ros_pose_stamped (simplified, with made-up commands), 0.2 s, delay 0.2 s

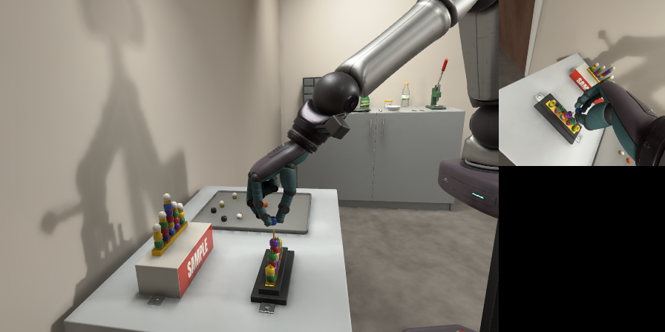R 633 217 121, 0 0 -100, 100 1 0, 6, tips 15 36 125, 24 57 126, 6 57 126, -10 43 56, -22 42 51. Base. Camera 691 768 365, -3 -96 -26, -100 5 -5
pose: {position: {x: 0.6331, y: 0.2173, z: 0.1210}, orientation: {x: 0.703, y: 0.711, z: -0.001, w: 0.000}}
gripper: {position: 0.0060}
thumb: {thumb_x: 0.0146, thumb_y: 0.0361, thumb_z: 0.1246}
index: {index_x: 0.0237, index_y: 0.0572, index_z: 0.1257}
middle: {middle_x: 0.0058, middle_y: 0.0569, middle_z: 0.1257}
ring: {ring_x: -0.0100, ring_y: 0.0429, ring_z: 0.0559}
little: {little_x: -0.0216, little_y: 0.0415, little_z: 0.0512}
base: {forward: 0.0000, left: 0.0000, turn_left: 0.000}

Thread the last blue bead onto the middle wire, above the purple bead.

pose: {position: {x: 0.6319, y: 0.2218, z: 0.1155}, orientation: {x: 0.705, y: 0.709, z: -0.001, w: 0.000}}
gripper: {position: 0.0000}
thumb: {thumb_x: 0.0168, thumb_y: 0.0499, thumb_z: 0.1199}
index: {index_x: 0.0219, index_y: 0.0493, index_z: 0.1227}
middle: {middle_x: 0.0056, middle_y: 0.0499, middle_z: 0.1226}
ring: {ring_x: -0.0102, ring_y: 0.0432, ring_z: 0.0557}
little: {little_x: -0.0212, little_y: 0.0415, little_z: 0.0512}
base: {forward: 0.0000, left: 0.0001, turn_left: 0.000}
